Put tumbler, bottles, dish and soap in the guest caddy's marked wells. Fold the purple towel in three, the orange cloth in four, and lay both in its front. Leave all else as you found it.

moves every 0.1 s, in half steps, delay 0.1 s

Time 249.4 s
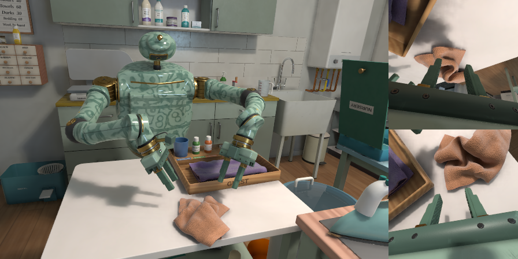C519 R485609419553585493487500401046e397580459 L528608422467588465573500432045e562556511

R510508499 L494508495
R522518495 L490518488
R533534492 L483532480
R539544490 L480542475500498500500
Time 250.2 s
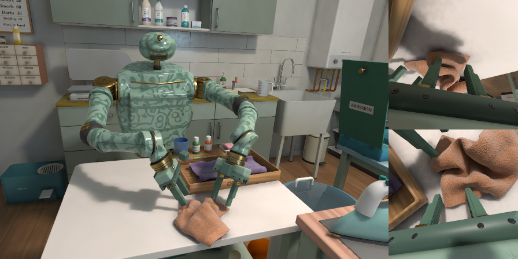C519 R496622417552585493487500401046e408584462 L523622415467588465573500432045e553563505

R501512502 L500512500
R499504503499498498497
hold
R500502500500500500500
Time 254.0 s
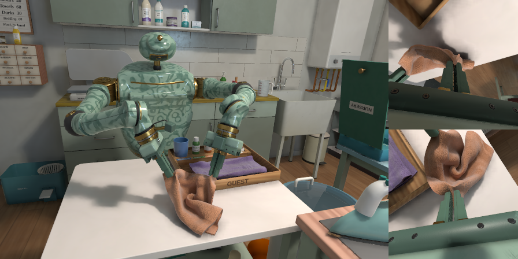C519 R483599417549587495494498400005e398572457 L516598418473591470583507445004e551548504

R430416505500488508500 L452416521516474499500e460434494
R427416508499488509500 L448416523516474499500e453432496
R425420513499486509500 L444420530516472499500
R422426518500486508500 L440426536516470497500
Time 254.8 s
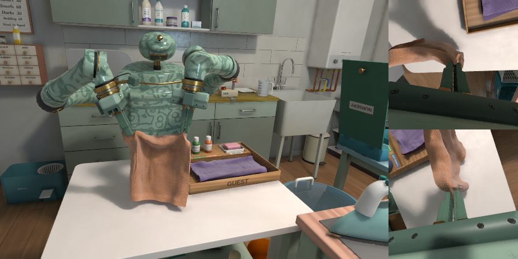C519 R450567424539592502513497401005e377551458 L491566432487598485599512488004e534525503

R424478551500484508500 L432478565515466493500e468474504
R427484561500484508500 L435484573515468493500e477476507
R434494571500486508500 L440494584513470494500e487474511
R446504574502488508500 L449504585511472494500
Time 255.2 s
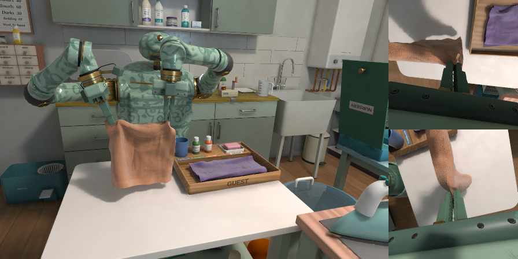C519 R436563433534594505522497402005e364547463 L479563444494600492599507510004e527519503

R457510564504490507500 L462510573509478495500
R467510554502492506500 L471508560508482498500
R476508543501494504500 L477506547506486498500
R482504531501496502500 L485504532506492498500
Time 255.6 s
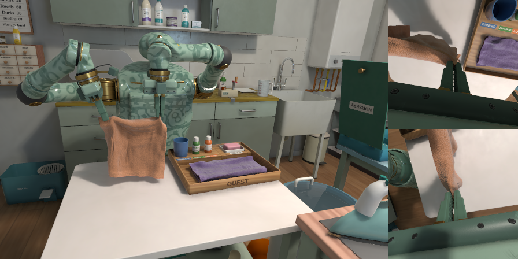C519 R426565448529595508529499404005e354548469 L469564461499600498596501528004e526513507

R490502516 L493502517504496499500
hold
hold
hold
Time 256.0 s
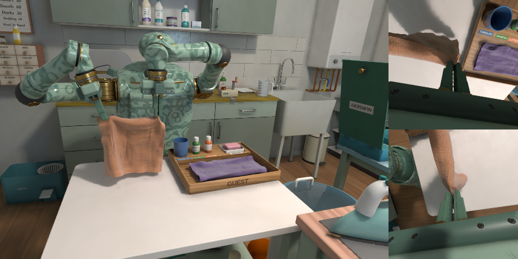C519 R424565450528596509530500405005e351549470 L468565464500600500595500531004e525512507

hold
hold
hold
hold
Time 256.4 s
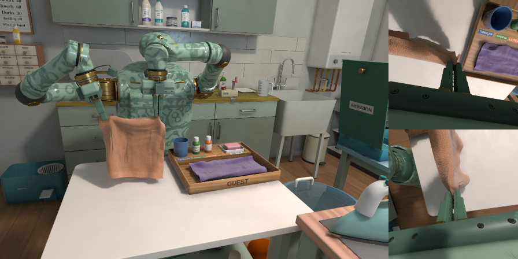C519 R424565450528596509530500405005e351549470 L468565464500600500595500531004e525512507

hold
hold
hold
hold
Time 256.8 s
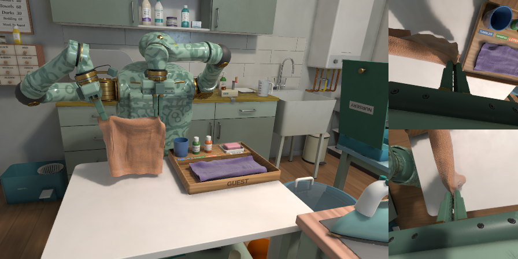C519 R424565450528596509530500405005e351549470 L468565464500600500595500531004e525512507

hold
hold
hold
hold
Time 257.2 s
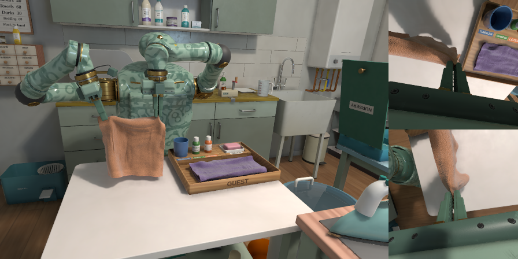C519 R424565450528596509530500405005e351549470 L468565464500600500595500531004e525512507

hold
hold
hold
hold
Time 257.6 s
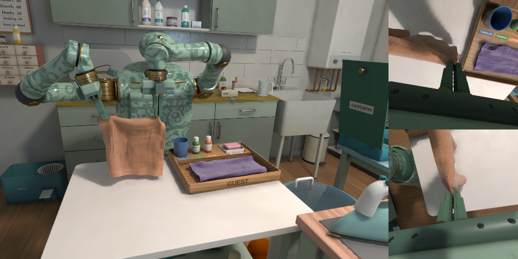C519 R424565450528596509530500405005e351549470 L468565464500600500595500531004e525512507

hold
hold
hold
hold
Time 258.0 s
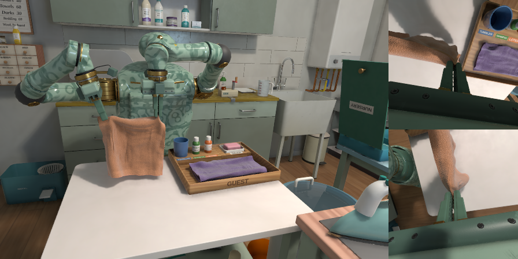C519 R424565450528596509530500405005e351549470 L468565464500600500595500531004e525512507

hold
hold
hold
hold
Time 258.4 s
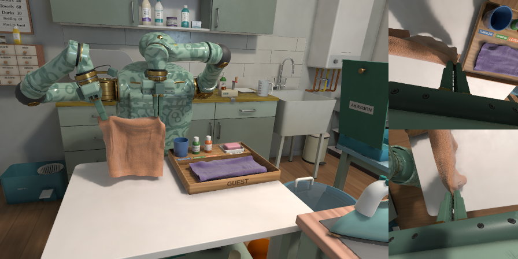C519 R424565450528596509530500405005e351549470 L468565464500600500595500531004e525512507

hold
hold
hold
hold
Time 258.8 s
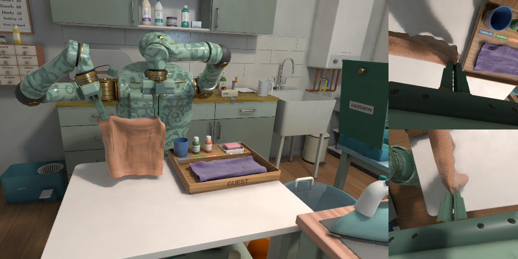C519 R424565450528596509530500405005e351549470 L468565464500600500595500531004e525512507

hold
hold
hold
hold
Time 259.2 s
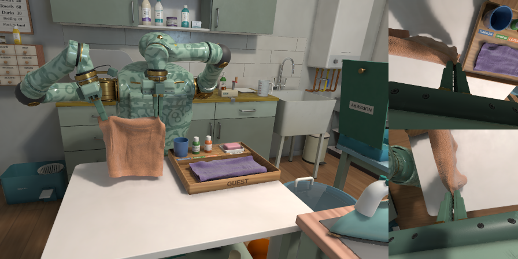C519 R424565450528596509530500405005e351549470 L468565464500600500595500531004e525512507

hold
hold
hold
hold
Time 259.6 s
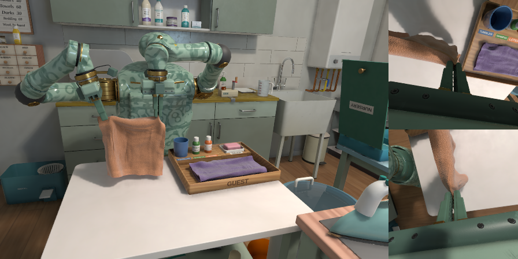C519 R424565450528596509530500405005e351549470 L468565464500600500595500531004e525512507

hold
hold
hold
hold
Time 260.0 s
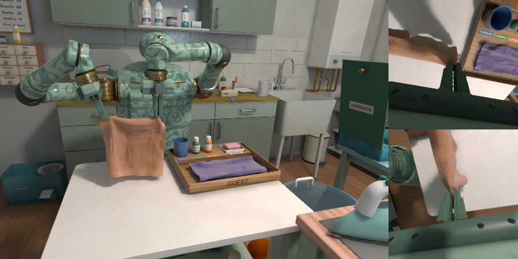C519 R424565450528596509530500405005e351549470 L468565464500600500595500531004e525512507

hold
hold
hold
hold
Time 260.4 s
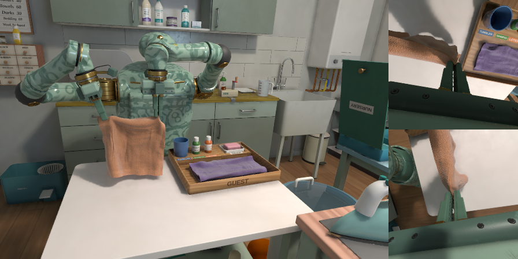C519 R424565450528596509530500405005e351549470 L468565464500600500595500531004e525512507

hold
hold
hold
hold
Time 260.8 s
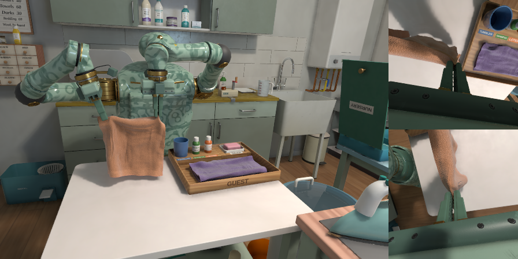C519 R424565450528596509530500405005e351549470 L468565464500600500595500531004e525512507

hold
hold
hold
hold
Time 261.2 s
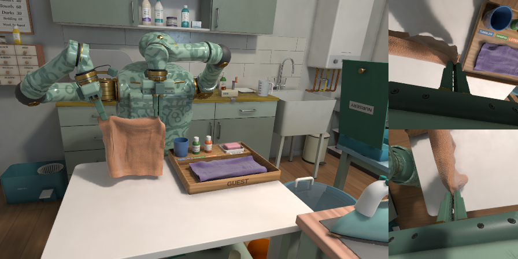C519 R424565450528596509530500405005e351549470 L468565464500600500595500531004e525512507

hold
hold
hold
hold
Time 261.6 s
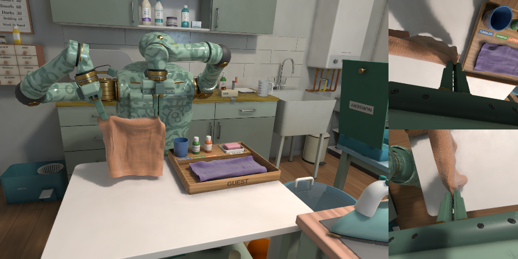C519 R424565450528596509530500405005e351549470 L468565464500600500595500531004e525512507

hold
hold
hold
hold
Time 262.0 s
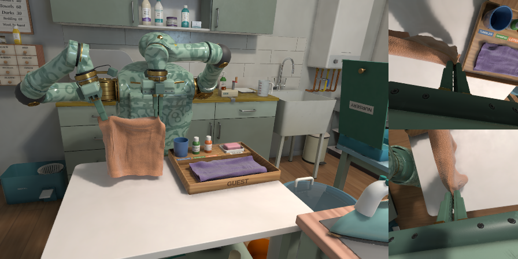C519 R424565450528596509530500405005e351549470 L468565464500600500595500531004e525512507

hold
hold
hold
R499486503 L499488503
R499474503 L501474502
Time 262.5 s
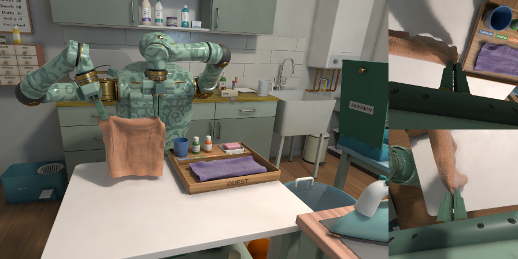C519 R424565450528596509530500405005e351549470 L468565464500600500595500531004e525512507

R498462501500498500500 L501462502
R498458501 L501458502e496496501
R500462500 L501464502e501512491
R500472500 L503474501e505518490
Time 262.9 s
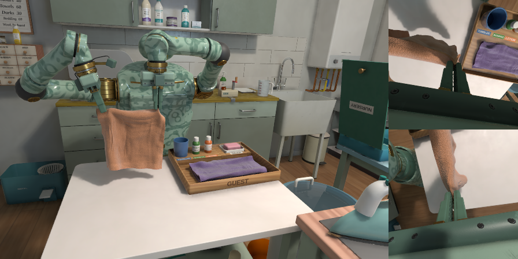C519 R424557450528596509531500405005e353545470 L468557464500600500595500530004e524510508

R500486500 L503486501e502512493
hold
hold
L501500502
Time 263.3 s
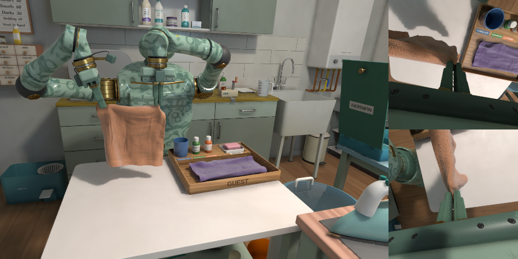C519 R424555450528596509531500405005e354542470 L468554464500600500595500530004e525512507

hold
hold
hold
R499498503
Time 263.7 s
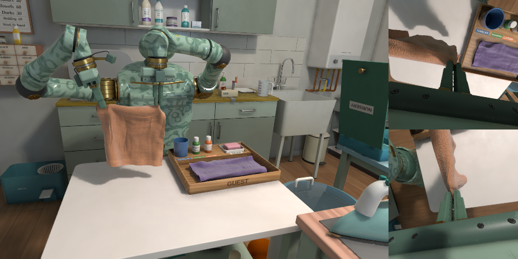C519 R424555450528596509531500405005e354543470 L468554464500600500595500530004e525512507

hold
hold
hold
hold
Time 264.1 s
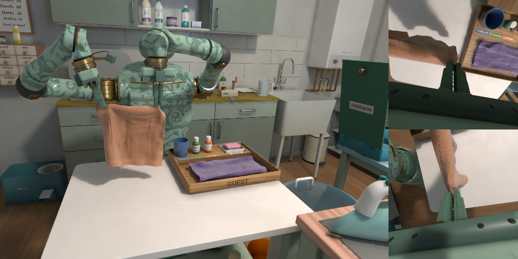C519 R424555450528596509531500405005e353542470 L468554464500600500595500530004e525512507

hold
R500516500 L500514500
R501534497 L501534497
R502556493 L502556493
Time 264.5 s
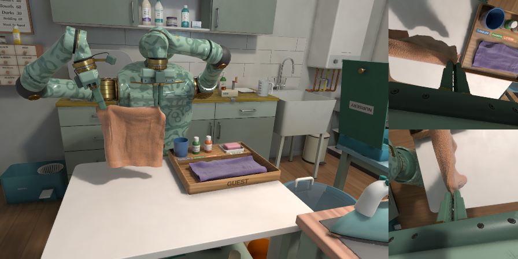C519 R424557450528596509531500405005e353543470 L468556464500600500595500531004e525513507

R505568484 L506568486
R515566460 L515566460
R521554435 L523556434
R525552425 L527554425
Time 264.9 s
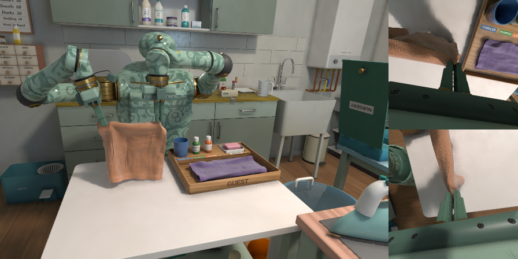C519 R425569446528596509531500405005e353550469 L469568460500600500595500530004e527521502

R525558425 L525558427
R523564432 L523564432
R521570435 L521570435
R522570436 L522572436
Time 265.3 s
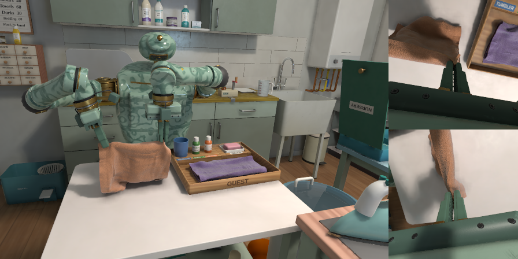C519 R431583428528596510531500405005e360554465 L475583442500600501595500530004e523532497

R520570437 L522570436
R519566441 L519564441
R516558451 L518556450
R513542462 L513544462
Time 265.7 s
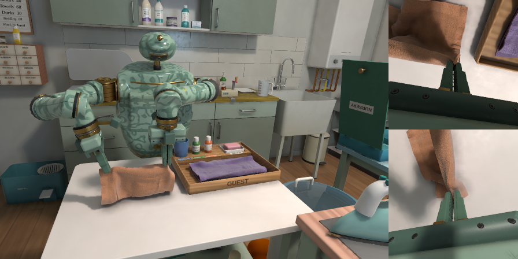C519 R435598416528596510531501405005e368560461 L479598429499600501595500531004e514545493

R509528474 L509528474
R504512486 L504512486
hold
L501498502499500498500
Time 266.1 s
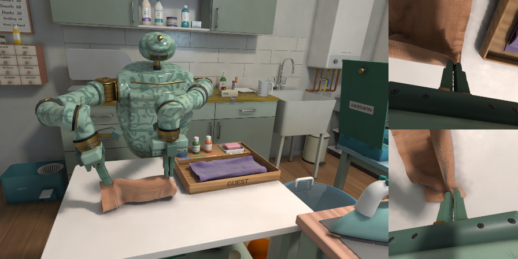C519 R436604411528596509531500405005e374562459 L481603424499600500595501531004e503551493

hold
hold
R496492508e496504501 L496488508
R490484516 L492478515
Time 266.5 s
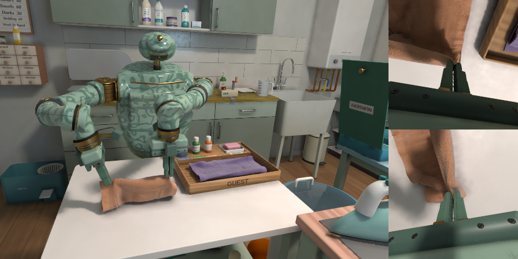C519 R436603411528596509531500405005e374562459 L481603425500600500595500530004e503551493

R486474523 L486466523
R482466531 L482456529
R478460536 L478448536
R477456539 L477444539
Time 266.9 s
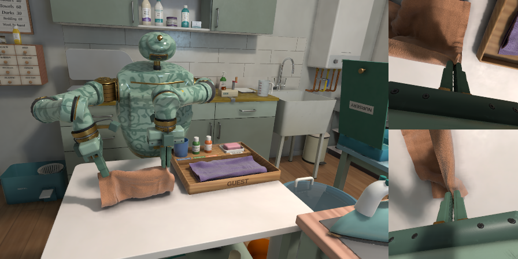C519 R433598416528596508531499405005e369561461 L477595429500600500595500530004e510546493

R475454541 L475444541
R473456542 L471446543
R470456543 L468450544
R466458544 L466454544
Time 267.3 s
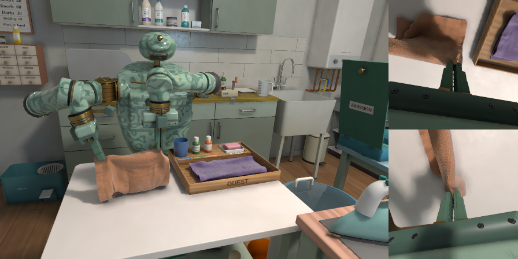C519 R428589424528596508531499405005e361558464 L472584438500600499595500530004e516538495

R467462542 L469460541
R472466536 L472466536
R479474527 L479474527
R486482521 L486482521
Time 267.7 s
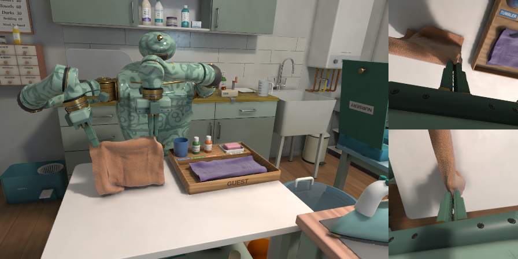C519 R421581432528596509531499405005e353555469 L466576446500600500595500530004e516531497

R493490511 L492490513
L497496505500498500500
hold
hold
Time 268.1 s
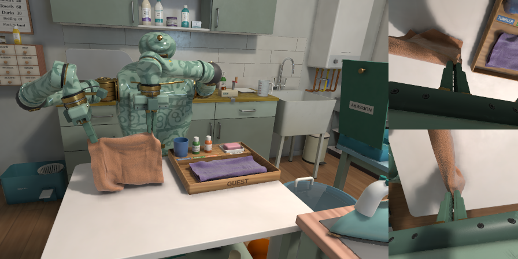C519 R420580434528596509531500405005e351554470 L464575448500600500595500531004e516529497

hold
hold
hold
hold
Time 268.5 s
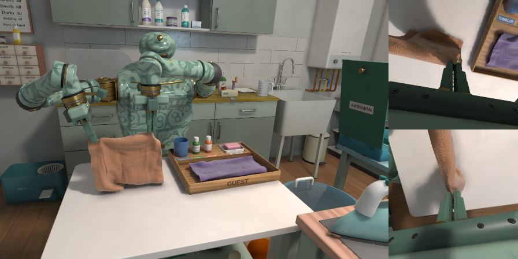C519 R420580434528596509531500405005e351554470 L464575448500600500595500531004e516529497

hold
hold
hold
R497486503 L499496503
R494474506 L495492504
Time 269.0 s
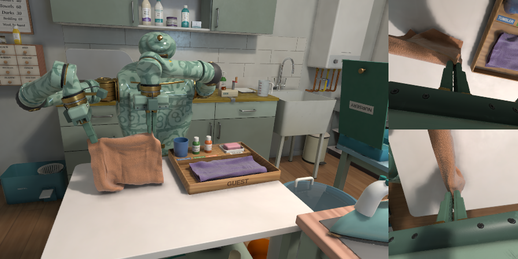C519 R420580434528596509531500405005e351554470 L464575448500600500595500531004e516529497

R492462507 L494488506
R492458507 L492488507
R495462504 L494490506
R497472503 L495492504
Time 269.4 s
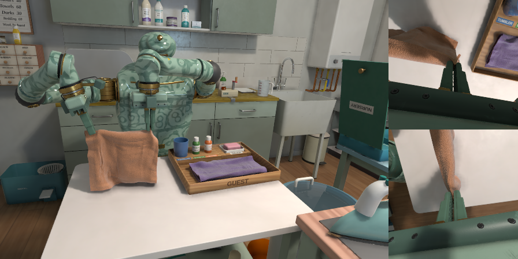C519 R418572435528596509531500405005e351550470 L463573449500600500595500531004e515528498

R497484503
hold
hold
hold
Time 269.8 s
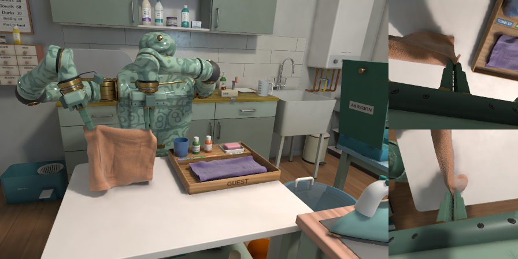C519 R418569435528596509531500405005e351548470 L462572449500600500595500531004e514528498

R501498502
hold
hold
hold
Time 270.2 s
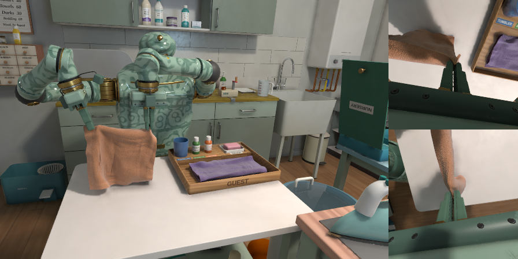C519 R418569436528596509531500405005e351548470 L462572449500600500595500531004e514528498

hold
hold
hold
hold
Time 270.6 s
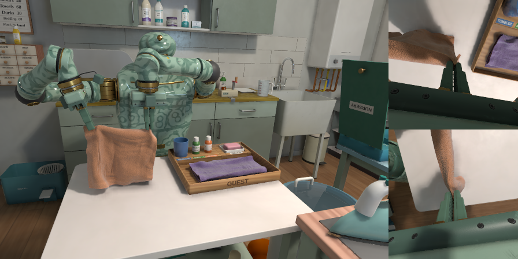C519 R418569436528596509531500405005e351548470 L462572449500600500595500531004e514528498

hold
hold
hold
hold
